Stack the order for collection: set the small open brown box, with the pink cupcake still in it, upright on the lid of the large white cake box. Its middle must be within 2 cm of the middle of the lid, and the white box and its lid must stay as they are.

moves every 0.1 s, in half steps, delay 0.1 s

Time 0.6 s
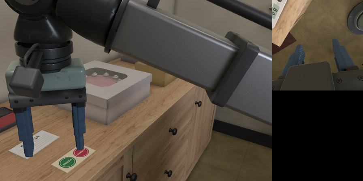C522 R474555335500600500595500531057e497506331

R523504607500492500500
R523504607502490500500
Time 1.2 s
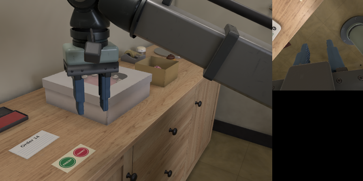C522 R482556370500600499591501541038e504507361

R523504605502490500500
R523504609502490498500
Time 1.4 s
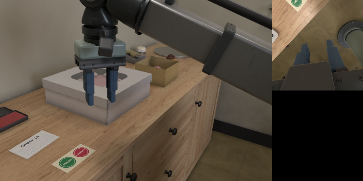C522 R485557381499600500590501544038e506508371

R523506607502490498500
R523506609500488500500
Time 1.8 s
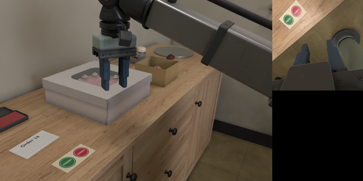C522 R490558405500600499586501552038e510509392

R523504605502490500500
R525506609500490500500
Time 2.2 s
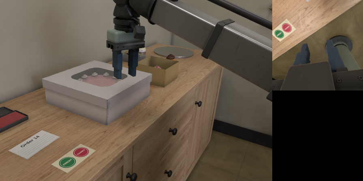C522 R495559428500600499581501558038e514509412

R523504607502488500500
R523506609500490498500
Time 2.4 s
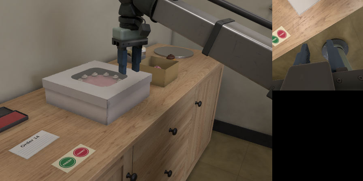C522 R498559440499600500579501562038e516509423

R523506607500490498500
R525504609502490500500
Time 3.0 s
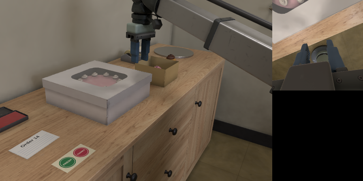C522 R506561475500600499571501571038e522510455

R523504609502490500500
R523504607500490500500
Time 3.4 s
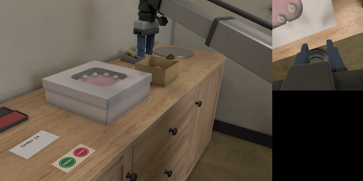C522 R511562498500600499565501576038e525511477

R523506609502490500500
R523508607500490498500
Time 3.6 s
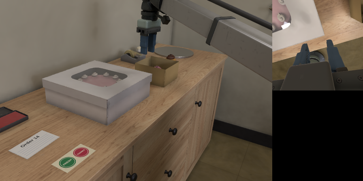C522 R513563510500600500562500578038e527511488

R525510607500492498500
R523512603500492500500
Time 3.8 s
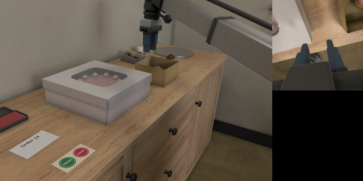C522 R516564522500600499559500581038e529512499

R523520605502492500500
R519526597502492500500
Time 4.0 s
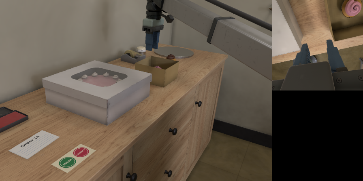C522 R519565533500600499557500582038e531513510

R518526585500492500500
R513520561500492500500
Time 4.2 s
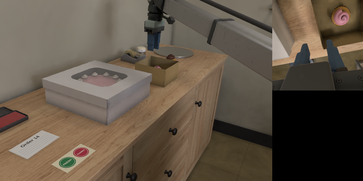C522 R521568544500600500554500584038e533515520

R508514534502494500500
hold
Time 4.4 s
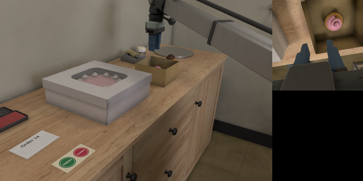C522 R522570549500600500552500586038e534517527

hold
R500500500500500500500
hold
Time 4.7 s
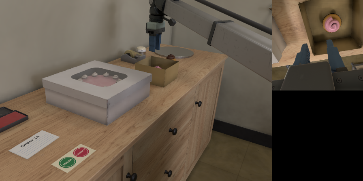C522 R523571550500600500551500586038e534518528

R498504498
R492518490
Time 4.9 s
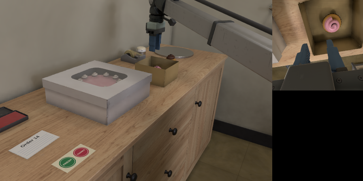C522 R523571550500600500551500586038e534518529

R487540481500498500500
R481566473
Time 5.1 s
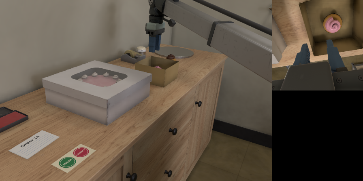C522 R522572549500600500551500586038e534519528

R481586471
R489598481
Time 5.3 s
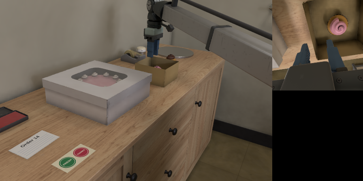C522 R520579547500600500550500586038e532525525

R496590494500500500485
R498574498
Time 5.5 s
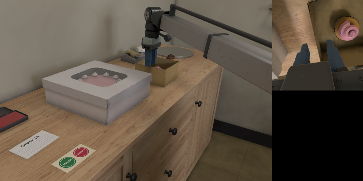C522 R519589544500600500550500586038e531535523

R500548500
R502522500
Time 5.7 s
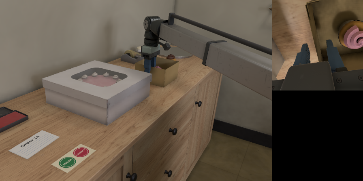C522 R518598544500600500550500586033e531543522

hold
R500500500500500500477
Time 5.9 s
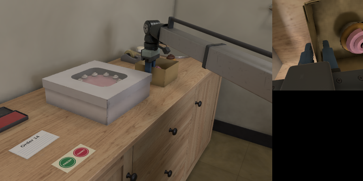C522 R518601544500600500550500586023e531545522

hold
hold
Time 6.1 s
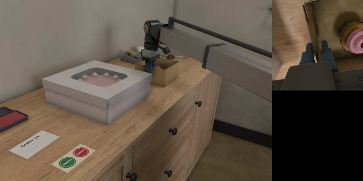C522 R519601544500600500550500586014e531545522

hold
hold
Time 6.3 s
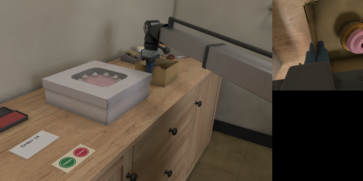C522 R518601544500600500550500586005e531545522

hold
R500484500
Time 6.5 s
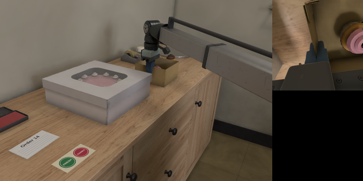C522 R518601544500600500550500586004e531545522

R500464500
R500442500
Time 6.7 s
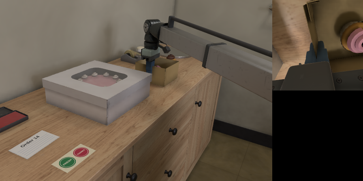C522 R518599544500600500550500586004e531544522

R500428500
R496414498
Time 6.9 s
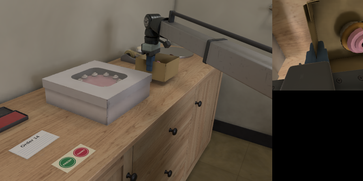C522 R518592544500600500550500586004e531539523

R490406492
R477412475
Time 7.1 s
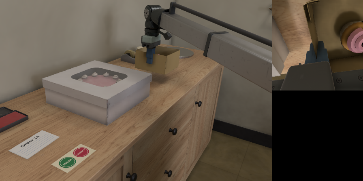C522 R518582544500600500550500586004e530531522

R466424460
R456448452
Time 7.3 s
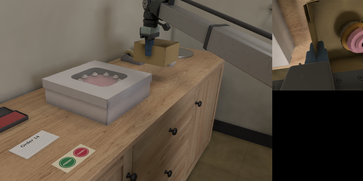C522 R515573540500600500550500586004e528522520

R454466448
R462486458
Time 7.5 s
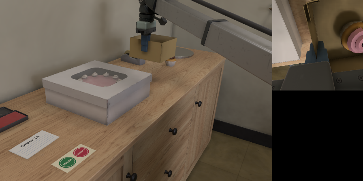C522 R510568535500600500550500586004e524516516

R471492469
R485498485
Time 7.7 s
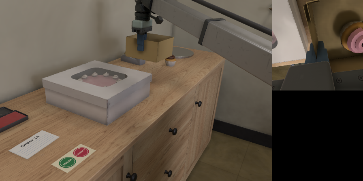C522 R506567531500600500550500586004e520514511

hold
R500500500
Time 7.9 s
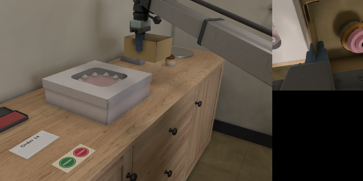C522 R505566529500600500550500586004e519514509

hold
R498500498
R489500487
R477500473
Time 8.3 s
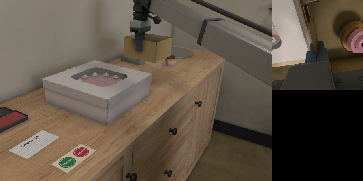C522 R505567529500600500550500586004e518514509

R462500456
R449498444
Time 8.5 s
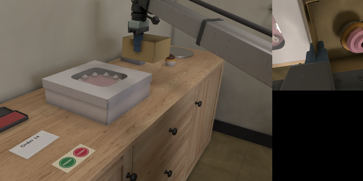C522 R502567526500600500550500586004e516514507

R435498431
R430500423
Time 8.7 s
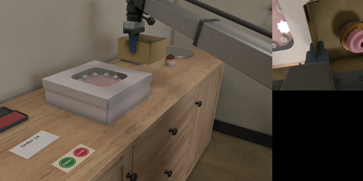C522 R497567520500600500550500586004e511514501

R428500418
R428500418
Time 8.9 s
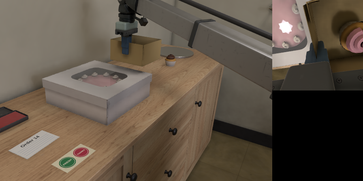C522 R489567512500600500550500586004e504514493

R428500420
R428500420
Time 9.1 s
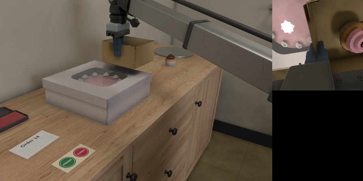C522 R481567503500600500550500586004e497514485

R426498418
R430500423
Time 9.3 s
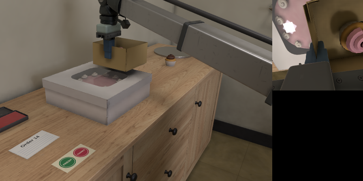C522 R473567495500600500550500586004e490514477

R433508427
R445518439
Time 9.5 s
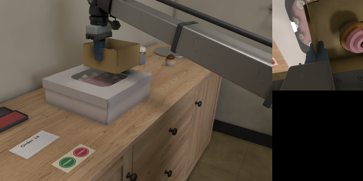C522 R465567486500600500550500586004e483514470

R462528458
R481534477
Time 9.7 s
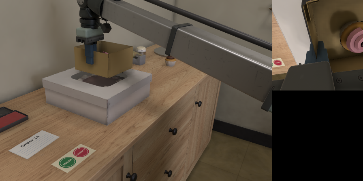C522 R459569479500600500550500586004e477516464

R492530492
R498524498
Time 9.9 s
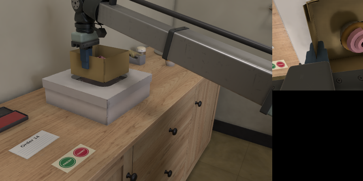C522 R456572476500600500550500586004e475519461

R500514500
hold
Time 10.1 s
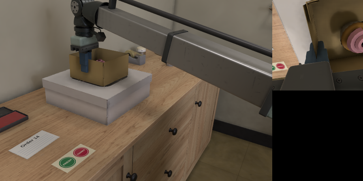C522 R456575476500600500550500586004e475522461

hold
R500502502500500500528
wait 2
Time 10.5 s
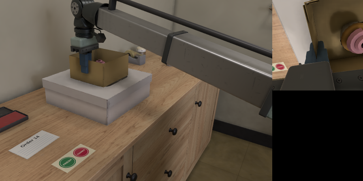C522 R456575476500600500550500586004e475522461

hold
hold
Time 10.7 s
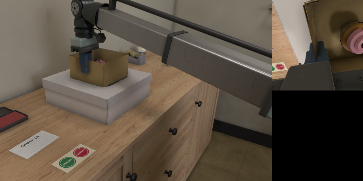C522 R456575476500600500550500586009e475522461

hold
hold
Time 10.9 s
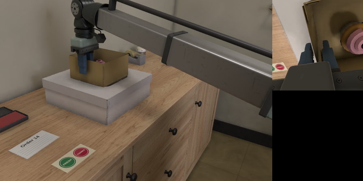C522 R456576476500600500550500586027e475522461

hold
R500488500
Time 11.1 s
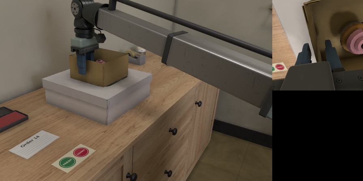C522 R456576476500600500550500586032e475522461

R500470500
R500446500
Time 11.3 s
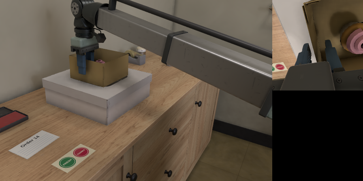C522 R456575476500600500550500586032e475522461

R500424500
R500406500
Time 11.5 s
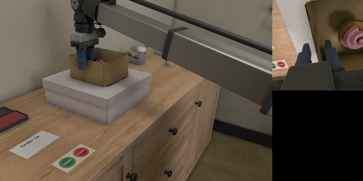C522 R456569476500600500550500586032e475517461

R500402500
R500414500
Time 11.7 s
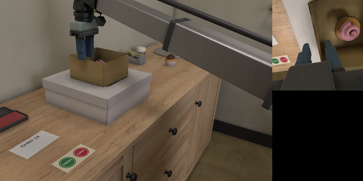C522 R456559476500600500550500586032e475508461

R500436500
R500462500
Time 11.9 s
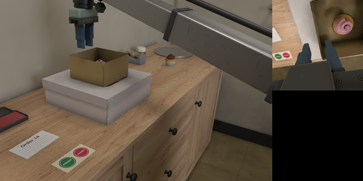C522 R456549476500600500550500586032e475499461

R500484500
hold
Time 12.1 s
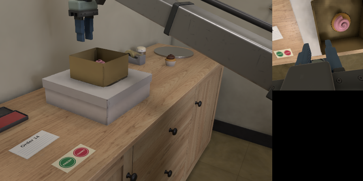C522 R456545476500600500550500586032e475495461

hold
hold
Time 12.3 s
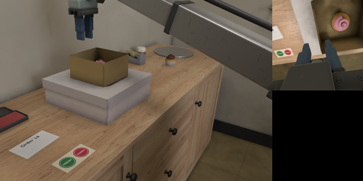C522 R456544476500600500550500586032e475494461

hold
hold
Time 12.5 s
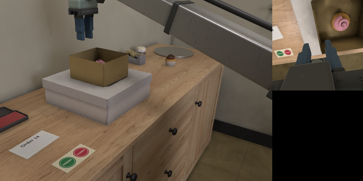C522 R456544476500600500550500586032e475494461

hold
hold
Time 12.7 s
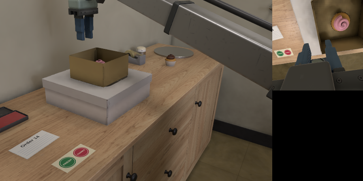C522 R456544476500600500550500586032e475494461

hold
hold
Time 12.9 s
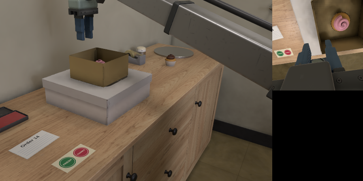C522 R456544476500600500550500586032e475494461

done
